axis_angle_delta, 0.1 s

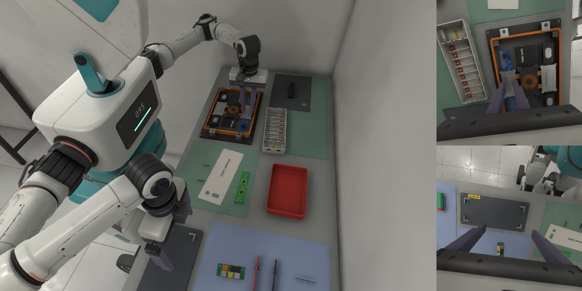R 343 -261 906, 1 1 -100, -3 100 1, 128. L 393 312 838, 0 0 -100, -100 -3 0, 23. Base. Camera 545 -468 1519, -23 62 -75, 96 28 -6

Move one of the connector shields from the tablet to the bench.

right position: 0.0 0.0 0.0
left position: 0.0 0.0 -0.6; rotation: 0.46 -0.87 0.16 0.2
base: 0.0 0.0 0.0
